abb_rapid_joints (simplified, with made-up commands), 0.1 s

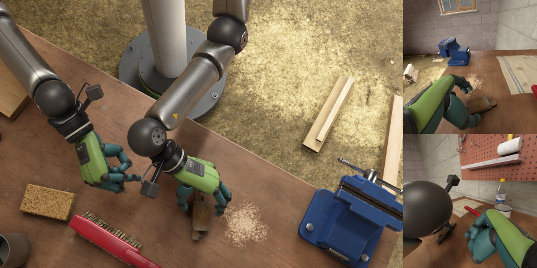R joints 55 15 -63 78 45 -31 57, 654 120 984, 6 72 -70, 95 18 26, 0, tips 21 44 80, 18 48 124, 6 44 74, -10 40 66, -22 39 60. L joints 41 5 -22 75 -30 -101 114, 684 269 932, 50 11 -86, 14 -99 -4, 59, tips 15 -10 124, 23 -84 125, 6 -83 125, -10 -40 66, -21 -39 59. Camera 740 266 1766, -25 -3 -97, -20 98 2
T_ROB_R: MoveAbsJ [55.5,15.4,-63.3,78.5,45.1,-30.9,56.5], v10, fine, tool0;
T_ROB_R: g_MoveTo 0.0;
T_ROB_R: Set_thumb [21.3,44.0,80.2];
T_ROB_R: Set_index [17.6,47.6,124.5];
T_ROB_R: Set_middle [5.8,43.8,74.0];
T_ROB_R: Set_ring [-9.8,40.3,66.1];
T_ROB_R: Set_little [-22.4,38.7,59.6];
T_ROB_L: MoveAbsJ [40.8,5.4,-22.1,74.6,-30.2,-100.9,114.3], v10, fine, tool0;
T_ROB_L: g_MoveTo 58.6;
T_ROB_L: Set_thumb [14.8,-9.9,123.9];
T_ROB_L: Set_index [23.4,-83.6,125.2];
T_ROB_L: Set_middle [6.0,-83.5,125.3];
T_ROB_L: Set_ring [-9.6,-40.0,66.0];
T_ROB_L: Set_little [-20.9,-39.3,59.2];

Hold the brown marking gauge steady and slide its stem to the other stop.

T_ROB_R: MoveAbsJ [55.5,15.4,-63.3,78.5,45.0,-30.9,56.6], v10, fine, tool0;
T_ROB_R: Set_thumb [21.9,44.9,80.4];
T_ROB_R: Set_index [17.6,47.3,124.6];
T_ROB_R: Set_middle [5.8,43.8,73.9];
T_ROB_R: Set_ring [-9.8,40.3,66.0];
T_ROB_R: Set_little [-22.4,38.7,59.9];
T_ROB_L: MoveAbsJ [39.6,6.9,-22.5,83.0,-29.9,-107.0,111.1], v400, fine, tool0;
T_ROB_L: g_MoveTo 58.5;
T_ROB_L: Set_thumb [14.7,-10.0,123.9];
T_ROB_L: Set_index [23.3,-83.5,125.2];
T_ROB_L: Set_middle [6.0,-82.8,125.3];
T_ROB_L: Set_little [-21.4,-39.3,58.7];
